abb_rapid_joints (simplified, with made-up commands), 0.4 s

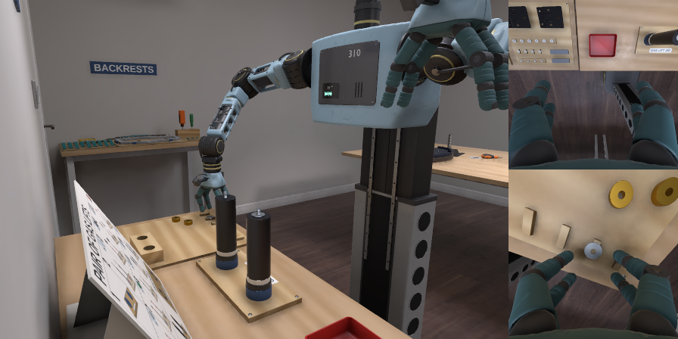R joints 58 86 -105 111 67 -48 98, 307 -405 34, 0 0 -100, 43 -90 0, 53, tips 18 -34 131, 19 35 131, -19 34 131, -19 -34 131. L joints -37 87 67 126 106 -115 127, 321 370 412, 0 0 -100, 0 -100 0, 112, tips 19 66 131, 19 -66 131, -19 -66 131, -19 66 131. Torso joints 776. Base. Camera 758 632 416, -50 -84 -21, -86 51 0
T_ROB_R: MoveAbsJ [58.4,85.6,-104.7,110.6,67.0,-48.4,98.4], v10, fine, tool0;
T_ROB_R: g_MoveTo 52.6;
T_ROB_R: Set_thumb [18.2,-34.2,131.2];
T_ROB_R: Set_index [18.6,34.6,130.9];
T_ROB_R: Set_middle [-18.6,34.2,130.9];
T_ROB_R: Set_ring [-18.6,-33.6,130.9];
T_ROB_L: MoveAbsJ [-37.5,86.6,66.9,125.9,106.0,-115.1,126.7], v10, fine, tool0;
T_ROB_L: g_MoveTo 111.7;
T_ROB_L: Set_thumb [18.6,66.1,131.1];
T_ROB_L: Set_index [18.6,-66.1,131.0];
T_ROB_L: Set_middle [-18.6,-66.1,131.0];
T_ROB_L: Set_ring [-18.6,66.1,131.0];
Set_torso [775.7];
Set_base [0.0,0.0,0.0];

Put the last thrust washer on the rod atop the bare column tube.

T_ROB_R: MoveAbsJ [57.1,83.8,-105.4,108.4,66.3,-46.4,99.0], v30, fine, tool0;
T_ROB_R: g_MoveTo 38.0;
T_ROB_R: Set_thumb [18.2,-25.8,131.3];
T_ROB_R: Set_index [18.6,26.7,131.0];
T_ROB_R: Set_middle [-18.6,26.4,131.0];
T_ROB_R: Set_ring [-18.6,-25.8,131.0];
